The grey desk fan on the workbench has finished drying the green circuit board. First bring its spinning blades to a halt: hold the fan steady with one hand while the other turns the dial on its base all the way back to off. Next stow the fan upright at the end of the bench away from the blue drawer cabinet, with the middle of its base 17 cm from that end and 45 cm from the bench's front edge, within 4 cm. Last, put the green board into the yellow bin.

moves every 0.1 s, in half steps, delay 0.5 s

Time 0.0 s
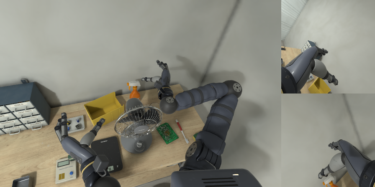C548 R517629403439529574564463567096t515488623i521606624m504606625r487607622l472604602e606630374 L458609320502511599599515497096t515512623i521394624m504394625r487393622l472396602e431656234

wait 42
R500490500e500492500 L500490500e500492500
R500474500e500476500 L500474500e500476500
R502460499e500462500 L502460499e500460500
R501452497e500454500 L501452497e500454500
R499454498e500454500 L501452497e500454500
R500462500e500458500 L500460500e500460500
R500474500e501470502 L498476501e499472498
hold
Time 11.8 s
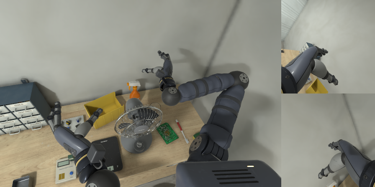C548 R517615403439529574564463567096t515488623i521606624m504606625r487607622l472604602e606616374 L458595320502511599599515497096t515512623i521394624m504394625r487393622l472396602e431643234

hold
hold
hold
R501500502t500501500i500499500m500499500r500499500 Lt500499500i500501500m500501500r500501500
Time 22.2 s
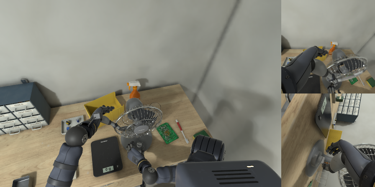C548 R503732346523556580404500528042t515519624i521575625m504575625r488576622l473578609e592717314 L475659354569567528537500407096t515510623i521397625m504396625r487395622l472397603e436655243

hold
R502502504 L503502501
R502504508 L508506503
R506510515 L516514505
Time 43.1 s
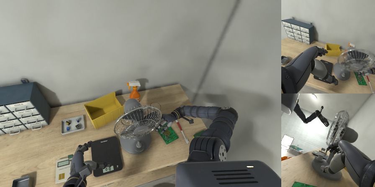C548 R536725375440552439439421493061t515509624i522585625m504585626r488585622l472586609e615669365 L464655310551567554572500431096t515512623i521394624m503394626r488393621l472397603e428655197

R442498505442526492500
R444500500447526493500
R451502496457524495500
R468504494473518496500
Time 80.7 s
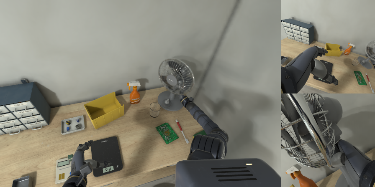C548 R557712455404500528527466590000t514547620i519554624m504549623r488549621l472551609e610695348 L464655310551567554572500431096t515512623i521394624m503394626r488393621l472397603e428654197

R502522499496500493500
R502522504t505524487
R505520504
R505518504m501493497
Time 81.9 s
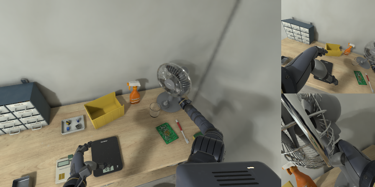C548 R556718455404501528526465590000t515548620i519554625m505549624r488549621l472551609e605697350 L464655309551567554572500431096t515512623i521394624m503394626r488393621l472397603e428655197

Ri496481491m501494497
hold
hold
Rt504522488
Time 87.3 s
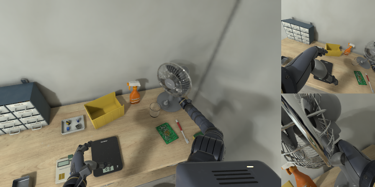C548 R556719456404502528525466590000t516550620i522554625m505547623r488547621l473549609e605696351 L464655310551567554572500431096t515512623i521394624m503394626r488393621l472397603e428654197

hold
Ri497477488m500494497
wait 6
Rt504495501i499500499m500508500r501507500l499506500
Rt511479503i499507500
Rt511469506i499512502m500508500r501509501l496513503
Rt509460505i500516503m500515506r501515505l497514502
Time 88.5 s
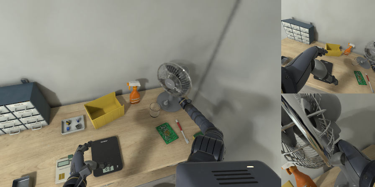C548 R556719456404502528525466590000t516549620i522554625m505546623r488547621l473549609e605696351 L464655309551567554572500431096t515512623i521394624m503394626r488393621l472397603e428654197

R501510497501500506500t505463501i501516503m500515506r500515504l498514502
Rt497472498i500516501m500516505r500516503l499515500
Rt493479496i500516500m500516504r500516502l500515499
Rt492484496i500516499m500516503r500516501l501515498
Ri500516498m500515501r499516500l502515497
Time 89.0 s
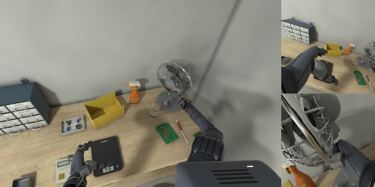C548 R556720456404502528525466590027t527520626i521567627m505557625r489558623l469562612e605697350 L464655310551567554572500431096t515512623i521394624m503394626r488393621l472397603e428654197

Ri500516496m500513499r499516499l503515496
Ri500516496m500512499r499516498l503513495
Ri501516495m499512498r499514497l502509496
Rm499512498r499512496l500507496
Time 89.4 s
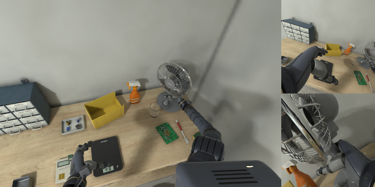C548 R556721455404500528526466590081t522488623i521588628m505579632r489580627l469581611e603697351 L464655310551567554572500431096t515512623i521394624m503394626r488393621l472397603e428654197

Ri501506497m500512497r499512496l499507496
Rm500512497r499512495l498507496
R502500499m500511496l499506497
R510500497m500510496r500504498l498506497
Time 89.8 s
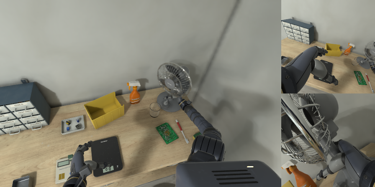C548 R556721455404500528526466590096t520482621i521609623m504595630r488600625l472597606e603697351 L464655310551567554572500431096t515512623i521394624m503394626r488393621l472397603e428654197

R521502494l498506496
R539502489
R556506482
R570510473500498496500i500504498
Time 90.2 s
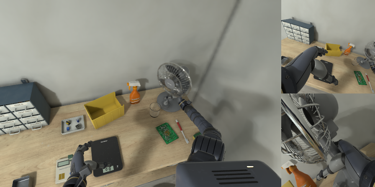C548 R556721455404500528526466590096t520482621i522611622m504610627r486614619l472603603e603697351 L464655310551567554572500431096t515512623i521394624m503394626r488393621l472397603e428654197

R578512464498494487500
R574518447497484472500
R564522431499474458500
R554516421502470452500
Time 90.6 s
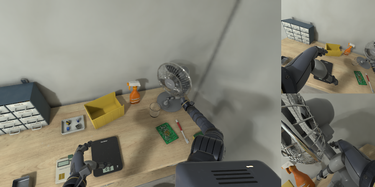C548 R564722453404500528526466590096t520482621i522611622m504617624r487615619l470606601e607696349 L464655310551567554572500431096t515512623i521394624m503394626r488393621l472397603e428654197

R545510416508470449500e568436465
R533502416515470450500
R523496414519468454500
R509492417524464459500e541456457
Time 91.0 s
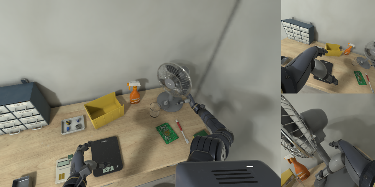C548 R580727442403520517509464593096t520482621i522611622m504617624r487615619l470606601e619687345 L464655310552567554572500431096t515512623i521394624m503394626r488393621l472397603e428654197

R497490420526462462500e530480449
R487490426527460466500e519496450
R477490429529458469500e513500451
R467492431528456472500e507508461
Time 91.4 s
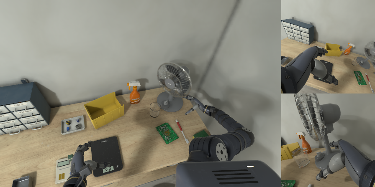C548 R588729422416554500474458587096t520482621i522612622m504617624r487615619l470607601e633673337 L464655309552567554572500431096t515512623i521394624m503394626r488393621l472397603e428654197

R460494435527454473500l500502499e501516466
R453498439525452474500e495522478
R450500442525452474500e490528485
R447504449523450475500e486534494
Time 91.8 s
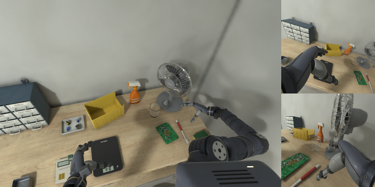C548 R587727405435575492439454564096t520482621i522612622m504617624r487615619l470607601e638670326 L464654310551567554572500431096t515512623i521394624m503394626r488393621l472397603e428654197

R444508452519448475500e480536508
R441510456517448476500e475540517
R441512459516450474500e472538528
R439516464515450472500e479516547
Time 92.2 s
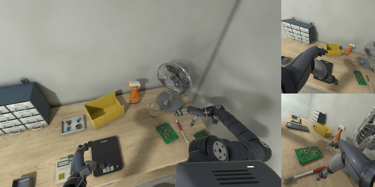C548 R578727391456589489413460528096t520482621i522612622m504617624r487615619l470609600e638675320 L464655309551567554572500431096t515512623i521394624m503394626r488393621l472397603e428654197

R441518472513450473500e485488568
R444526488508456476500e479482582
R451534505505466479500
R468534521503480489500
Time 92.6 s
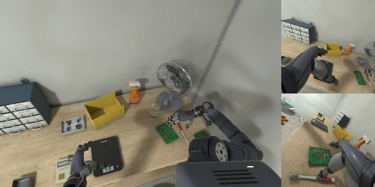C548 R566730381479597489404477487096t520482621i522612622m504617624r487615619l470609599e633683323 L464655309551567554572500431096t515512623i521394624m503394626r488393621l472397603e428655197

R484530531
R495522525500500500500
R497514515
hold
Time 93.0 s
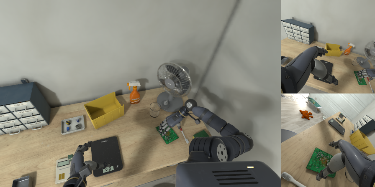C548 R555736379501600493411497455096t520482621i522612622m504617624r487615619l470609599e628681340 L464655309551567554572500431096t515512623i521394624m503394626r488393621l472397603e428654197

hold
R500500500
hold
hold
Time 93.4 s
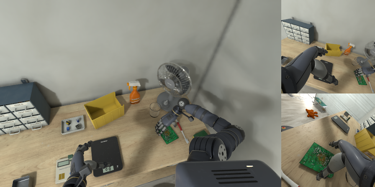C548 R553741384503600493412499452096t520482621i522612622m504617624r487615619l470609599e624681345 L464655310551567554572500431096t515512623i521394624m503394626r488393621l472397603e428654197

hold
hold
hold
hold
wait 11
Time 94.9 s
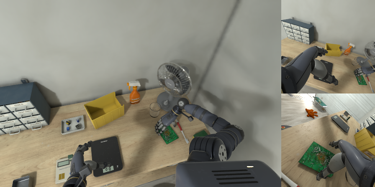C548 R552741384502600493412499452096t520482621i522613621m504617624r487615619l470609599e623681346 L464655310551567554572500431096t515512623i521394624m503394626r488393621l472397603e428654197

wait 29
R500502500
R500506500
R500512500
R500518500
R500520500
R500522500
R500518500
R499514498
R500508500
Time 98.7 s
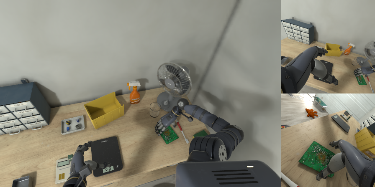C548 R552744384502600493412499452096t520482621i522613621m504617624r487615619l470609599e623682346 L464655309551567554572500431096t515512623i521394624m503394626r488393621l472397603e428654197

R500504500
hold
R500502500m499499500
hold
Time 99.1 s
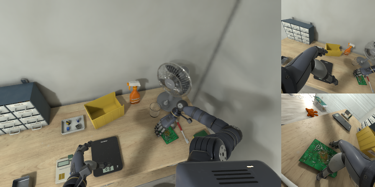C548 R552748384502600493412499452096t520482621i522613621m504617624r487615619l470609599e622683346 L464655310551567554572500431096t515512623i521394624m503394626r488393621l472397603e428654197

hold
Rm498498501
R500502500
Rm498498502
Rm499497502
hold
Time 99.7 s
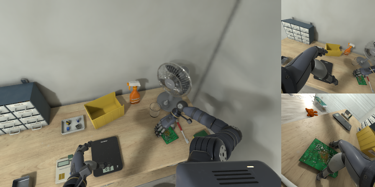C548 R552748384502600493412498452096t520482621i522613621m504617624r487615619l470609599e622684346 L464655309551567554572500431096t515512623i521394624m503394626r488393621l472397603e428654197

Rm500498501
hold
Rm501498499
Rm501499499
Rm501499498
Rm500499500
hold
Rt501503501m499499502
Rm499497503
Rt501500500m499495504
Rt500498499m499496503
hold
